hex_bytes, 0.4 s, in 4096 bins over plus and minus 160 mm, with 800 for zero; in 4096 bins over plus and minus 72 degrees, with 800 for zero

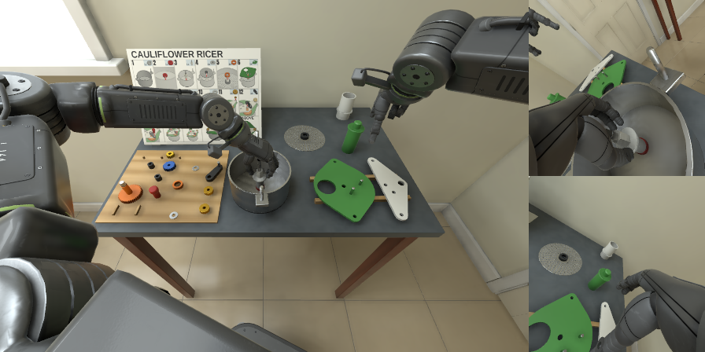R 242 278 391, 0 100 0, 40 0 92, 81, tips 13 -11 103, 20 89 104, 5 90 105, -9 34 56, -18 32 50. L -12 425 385, -2 100 2, -100 -2 5, 32, tips 12 -17 104, 20 -61 105, 5 -62 105, -9 -34 52, -18 -33 47. Base. Head 23 49. Camera 501, 0 75 66, 100 0 0

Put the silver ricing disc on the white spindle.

8008008008008008000008008008008008008008008008008008008008008008007D581B5D380B80F8498077FE8318008007C980080D7CE7F48028058207FB7FF80D800800800800800
